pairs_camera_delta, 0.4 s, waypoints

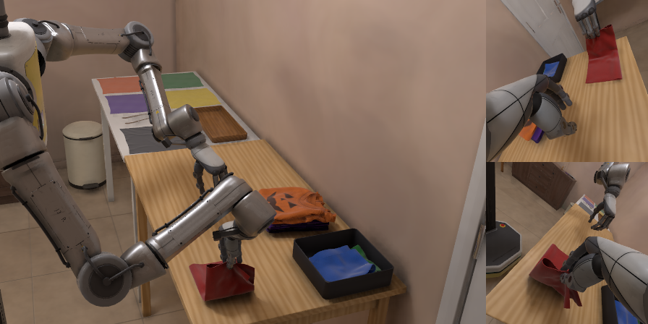R -33 252 1403, -4 89 45, -34 -43 84, 0, tips 18 46 133, 24 60 135, 6 59 134, -11 55 131. L -102 94 1689, -4 89 45, -82 -28 50, 35, tips 14 -25 134, 25 -76 135, 6 -76 135, -11 -77 131. Base. Camera 1747, 4 -90 -44

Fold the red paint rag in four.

R: position x=-9 y=-17 z=+24 rotation rx=-4.7 ry=-0.2 rz=-2.1 thumb thumb_x=+1 thumb_y=+15 thumb_z=-6 index index_x=-2 index_y=-10 index_z=-4 middle middle_x=+0 middle_y=-3 middle_z=-1 ring ring_x=+0 ring_y=+0 ring_z=+0 | L: position x=-2 y=-4 z=+8 rotation rx=-0.2 ry=-1.1 rz=-0.9 grip=+1 thumb thumb_x=+0 thumb_y=+0 thumb_z=+0 index index_x=+0 index_y=+0 index_z=+0 middle middle_x=+0 middle_y=+0 middle_z=+0 ring ring_x=+0 ring_y=+0 ring_z=+0 | base forward=+0 left=+0 turn_left=+0.0
